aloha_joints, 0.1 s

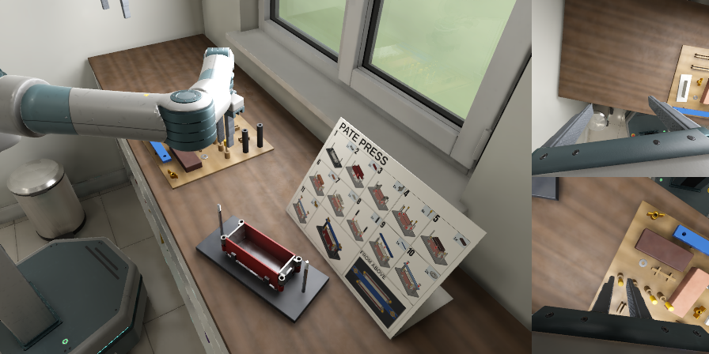R joints 92 63 -99 105 -91 83 41, 564 -410 78, -1 0 -100, -2 100 0, 28. L joints 109 37 -95 81 104 -99 45, 676 257 292, 0 0 -100, 0 -100 0, 128. Torso joints 661. Base. Camera -72 -1119 795, 56 48 -68, 65 -76 0
[1.909, 0.640, -1.661, 1.417, 1.820, -1.721, 0.785, 1.00, 1.611, 1.105, -1.728, 1.839, -1.587, 1.455, 0.713, 0.22, 0.661, 0.000, 0.000, 0.000]

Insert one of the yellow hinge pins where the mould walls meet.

[1.909, 0.640, -1.661, 1.417, 1.820, -1.721, 0.785, 1.00, 1.611, 1.106, -1.728, 1.838, -1.586, 1.455, 0.711, 0.00, 0.661, 0.000, 0.000, 0.000]
